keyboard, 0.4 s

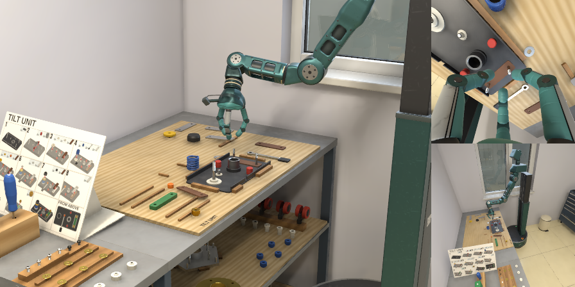R 54 721 2208, -1 100 -1, 27 1 96, 35, tips 0 -26 152, 22 13 152, -22 13 152. Base. Camera 1629, 0 33 95, 100 0 0

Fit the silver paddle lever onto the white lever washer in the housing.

> d51 f30 w69 q15
